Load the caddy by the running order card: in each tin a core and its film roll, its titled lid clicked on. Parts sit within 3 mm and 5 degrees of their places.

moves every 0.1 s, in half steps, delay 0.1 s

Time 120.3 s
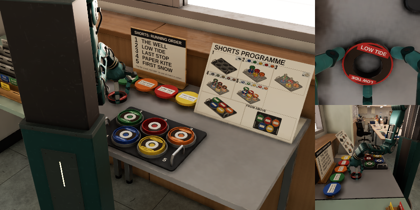C532 R450734646500600500419500441084t500450653i544525653m456525653e437687571

R500502500t500504499i492496499m507496499
Rt500509499i487493498m513492498
Rt500510499i486492498m514492498
hold
R500500500
R500490500m513492498e500490500
R500476500e500474500
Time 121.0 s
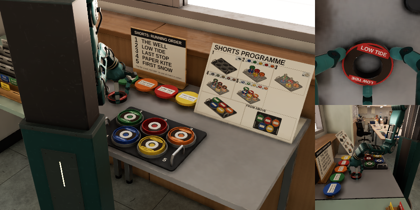C532 R450734646500600500419500441082t500451652i543525652m457525653e437687570

R501464502e500462500
R500464500e500464500
R500476500e500478500
hold
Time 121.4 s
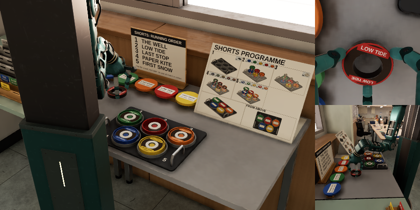C532 R450727646500600500419500441082t500451652i543525652m457525653e437680570

hold
hold
hold
R500484500
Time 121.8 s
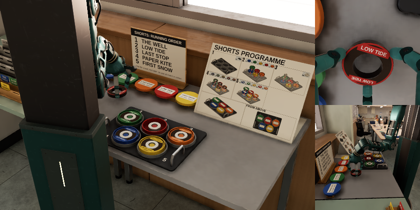C532 R450726646500600500419500441082t500451652i543525652m457525653e437679570

R500472500
R500474497499502498500
R504484492499506498500
R514490479500514500500
